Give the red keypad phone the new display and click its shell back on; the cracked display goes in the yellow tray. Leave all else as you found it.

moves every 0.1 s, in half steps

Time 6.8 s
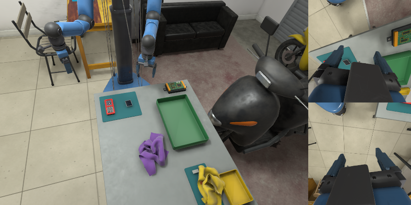C552 R389683454500600499555499417094e408650528 L505698466498600496597501476094e515646548

R502500500 L502502500
R504500500 L504502500 B502500495
B506501485
B512503472
B518504459
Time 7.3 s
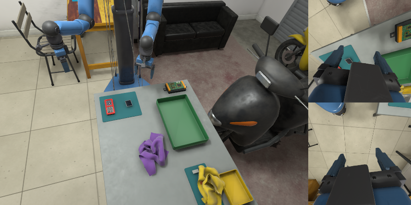C552 R386683456500600499552499414094e408650528 L503698463498600495596501471094e515646544

B523507448
B527509439
B530511432
B532512428
B532513427
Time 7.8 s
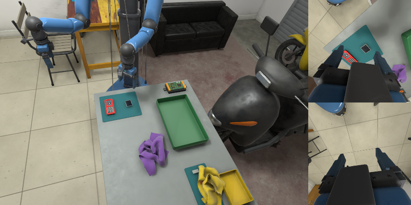C552 R361683465500600499527499404094e403650529 L475698441497600496585501447094e511646518

B531513430
B529513434
B527511440
B522509449
B517508459
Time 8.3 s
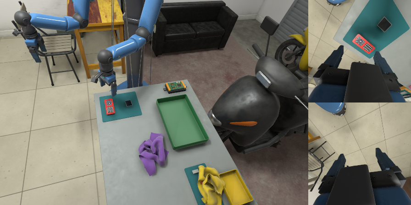C552 R344683476500600500504500400094e399650531 L450699426496600498571501429094e501646495

B510508472
B504506488
hold
hold
hold
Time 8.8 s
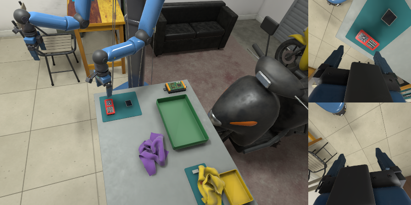C552 R342683481500600499500499400094e399651533 L446698427496600497568501426094e499647492

hold
hold
hold
hold
hold
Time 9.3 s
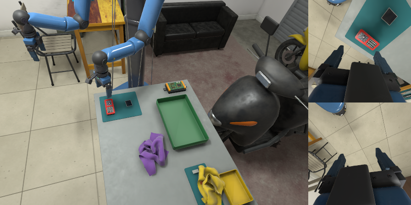C552 R342683479500600500501500400094e399651533 L446699425496600498568501427094e499647492

hold
R529502488494510502474 L506490500500514503460
R561506467491522505500 L509484492499530508460
R588508452490530506500 L518478487500546513460
R604504444485534507500 L524472485500560516500
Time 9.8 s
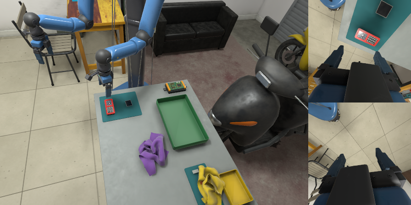C552 R356684471495600493483493402088e406653536 L448694424489599499545505411087e501648492

R612498440480536504500 L527464483495566519500
R612490443479536500500 L526462484491568521460
R609484443478536495500 L521462485487568519460
R606482443478536492500 L520464483484568518460
R607480441478534490500 L523464484481568518463
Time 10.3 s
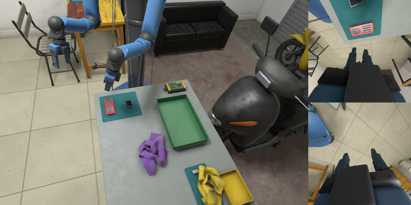C552 R386681455491597477451475417068e415654541 L454684419471596502481496402015e506648489

R610476439477534488500 L524464482480566520500
R612472440476534484500 L524466482477566519500
R613470442478532480500 L524464482473566520500
R613472442479530475500 L524464482469564519500
R610474442480530473500 L523464484467562517500
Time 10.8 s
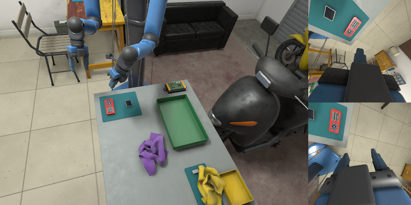C552 R416673438497591459423472442068e418654537 L461674413455589501432467435000e511648487

R612476440480530470500 L523464484464562517500
R615476441483530467500 L521466482462560516500
R613478442486528465500 L521470485465552514500
R608482446488524463500 L518472487469544513500
R589486457490518469500 L514480491476534509500
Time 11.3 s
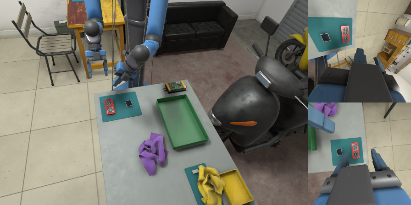C552 R446668423512583446406493468068e423652528 L466665408443582499418443489000e514647484

R565490469494514477500 L509486495484524506500
R534494485496508485500 L504494499490512503500
R512498495 L503498503496504501500
hold
hold
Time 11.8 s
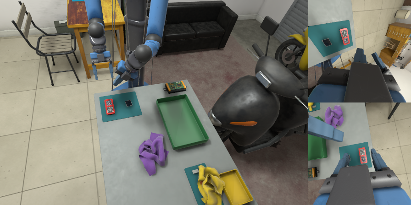C552 R452667419516581444404500472068e425651526 L466664408442581498419442499000e515647484

hold
hold
hold
R503502503 L503502503
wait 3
R501502502 L503504503
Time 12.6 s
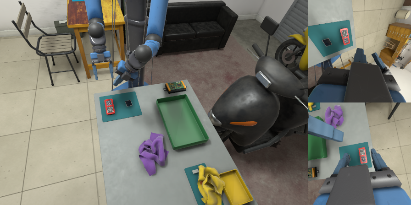C552 R452667419516581444404500472068e425651526 L467664408442581498419442499000e515647484

R501510502e500506487 L501510502e497504487
R503522503e501518486 L501520502e496516485
R503532503e501530486 L501532502e497526487
R501540502e501536489 L503540503e497532487
R501550502e499538490 L503550503e497536490
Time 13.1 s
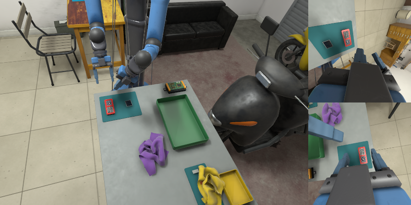C552 R452674419516581444404500472068e425658526 L466671408442581498419442499000e515654484

R503552503e501538492 L503550500e498536491
R503544503e501536489 L501544502e498534488
R501540502e500536487 L503540503e497534487
R501540502e501536486 L503540503e497534487
R503542503e501536489 L503542503e497534487
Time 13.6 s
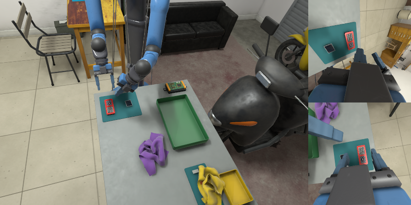C552 R452688419516581444404500472068e425669526 L467685408442581498419442499000e515665484

R504538502e501536489 L501540502e497534487
R501540502e501536486 L501540502e497534487
R501538502e501536486 L501538502e497534487
R501540502e501536489 L503540503e497534487
R503540503e501536489 L503540503e498534488
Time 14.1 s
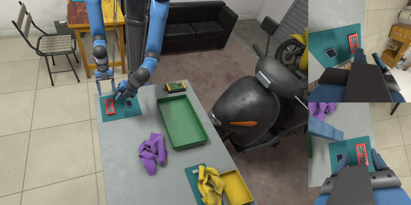C552 R452699419516581444404500472068e425680526 L467696408442581498419442499000e515676484

R503540503e501536489 L503540503e498534488
R503538503e501536489 L501538502e497534487
R501538502e500536487 L501536502e497534487
R501540502e501536489 L501540502e498536488
R501540502e501536489 L503542503e498536488
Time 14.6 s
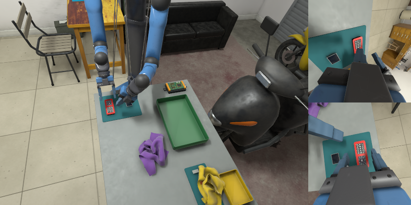C552 R452710419516581444404500472068e425691526 L467707408442581498419442499000e515687484

R501542502e501538489 L503542503e498536488
R501536502e501538486 L501536502e497536487
R503526503e503536485 L501526502e497532484
R503516503e501522486 L501516502e497518487
hold
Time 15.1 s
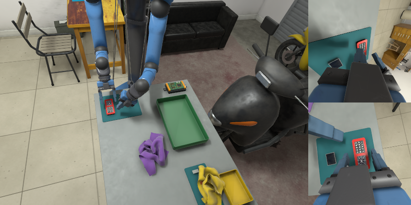C552 R452717419516581444404500472068e425701525 L467714408442581498419442499000e515697483

R501502502
hold
hold
hold
R503518497501500502497
R504532492
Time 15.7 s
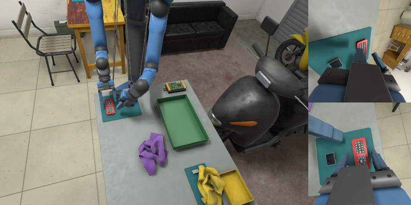C552 R452718419516581444404500472068e425701525 L467714408442581498419442499000e515697483

R504532492
R502526496 L498502504
R502520499 L482512507
R503518500500498500460 L466522510
R503510500500498500460 L458526512
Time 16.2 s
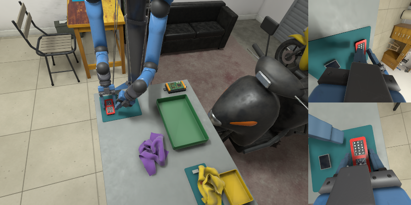C552 R452725417516581444404500472051e425701526 L463716409442581498419442499000e514697484

R501504502500500500460 L458526512503500500500
R501504502500500500490 L466524510
R501504502500500500490 L477520506
R501504502500500500490 L482518507
L490518506
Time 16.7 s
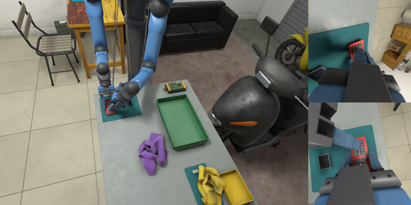C552 R452725417516581444404500472050e425701526 L454722411442581500419442498000e511698486

L495520504
L497520503
R501502502 L498516501
R503498500 L498516501
R504494502
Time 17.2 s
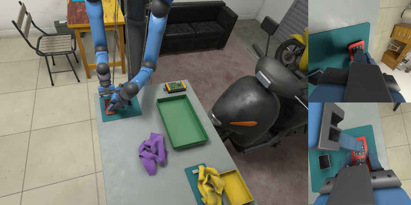C552 R452725417516581444404499472050e425701525 L453724411441581499419441498000e511698487

R504490502
R503492500
R502494499
hold
hold
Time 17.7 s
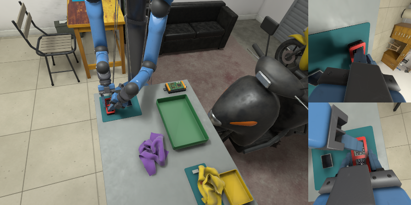C552 R453723417516581444404500472050e425701525 L453724411441581499419441499000e511698487

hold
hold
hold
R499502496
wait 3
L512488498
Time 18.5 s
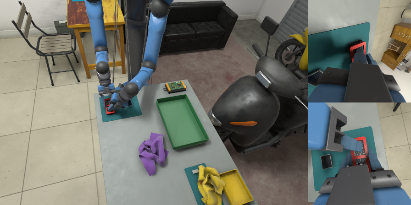C552 R452723417516581444404500472050e425701525 L453724411441581499419441499000e511698487

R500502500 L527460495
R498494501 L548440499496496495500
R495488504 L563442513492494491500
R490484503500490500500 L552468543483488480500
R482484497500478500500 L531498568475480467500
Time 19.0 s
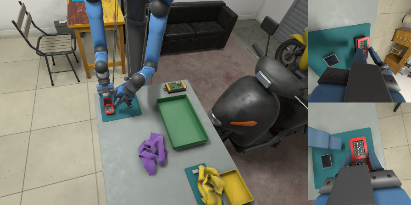C552 R451721417518581445405500469050e425701524 L464712414449585491415448497000e514699490

R465480490500462500500 L516514578471476462500
R457476483500450500500 L505516574469474460540
R465478474500444500500 L487514553468474459540
R480480464501442502500 L469514528468474459540
R496484454501442502500 L450512500469474460540
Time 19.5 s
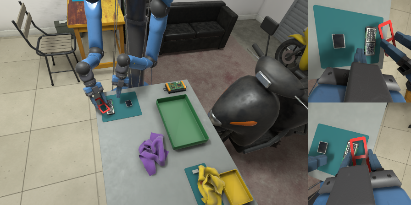C552 R442715411541581459429500429050e419696511 L463716430489589456403481485000e514704510

R507488450500442500500 L438510482472476463540
R513492447500446500500 L444506479478482471538
R516492450500452500500 L462504485485488482500
R516492463500462500500 L482502494492494491500
R514494476498472501500 L497500500
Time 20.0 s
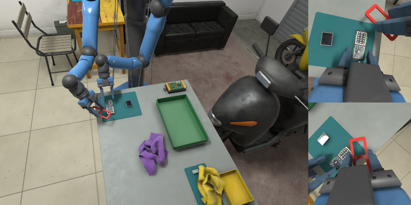C552 R445712397556581484470501405050e416679487 L450717426517579442404500472047e501701505

R509498489498486501500
hold
R500500503
hold
hold
